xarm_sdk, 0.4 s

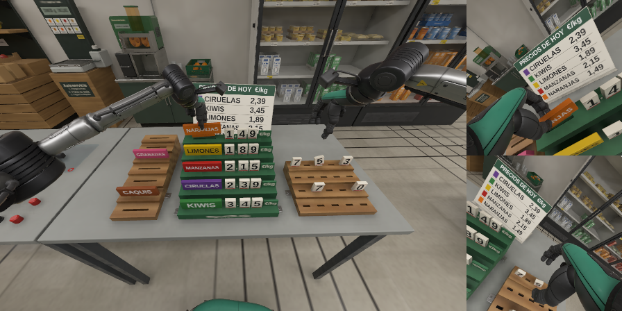R 561 -207 282, 5 3 -100, 99 10 5, 57, tips 14 10 124, 24 83 126, 6 83 126, -10 41 66, -21 39 60. L 623 183 232, 7 0 -100, -99 -14 -7, 7, tips 15 -36 124, 24 -58 125, 7 -57 125, -10 -42 56, -22 -41 51. Base. Head 6 38. Camera 116 9 543, 74 8 -67, 11 -99 -1
right.set_servo_cartesian([561.2, -207.1, 281.6, 177.0, -1.4, 95.7])
right.set_gripper_position(508)
right.move_thumb(14.5, 10.5, 124.4)
right.move_index(23.7, 83.1, 125.7)
right.move_middle(6.3, 82.6, 125.6)
right.move_ring(-9.7, 40.6, 66.0)
right.move_little(-21.4, 39.1, 59.8)
left.set_servo_cartesian([623.3, 182.5, 231.7, -176.0, -0.7, -81.8])
left.set_gripper_position(61)
left.move_thumb(15.4, -35.8, 124.3)
left.move_index(23.9, -58.0, 124.9)
left.move_middle(7.1, -57.4, 125.3)
left.move_ring(-10.4, -42.4, 55.8)
left.move_little(-21.9, -41.5, 51.2)
base.move(0.0, 0.0, 0.0)
head.move(6.1, 37.9)

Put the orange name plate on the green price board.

right.set_servo_cartesian([560.9, -207.1, 281.6, 177.0, -1.5, 95.7])
right.set_gripper_position(504)
right.move_thumb(14.6, 10.5, 124.4)
right.move_index(23.7, 83.3, 125.7)
right.move_middle(6.3, 82.7, 125.6)
right.move_ring(-9.7, 40.6, 66.1)
right.move_little(-20.8, 38.8, 59.3)
left.set_servo_cartesian([623.8, 181.9, 229.3, -176.3, -0.9, -82.8])
left.set_gripper_position(0)
left.move_thumb(16.9, -52.2, 118.7)
left.move_index(22.6, -51.4, 122.5)
left.move_middle(6.0, -48.1, 120.8)
left.move_ring(-10.6, -42.7, 55.5)
left.move_little(-21.2, -40.5, 52.1)
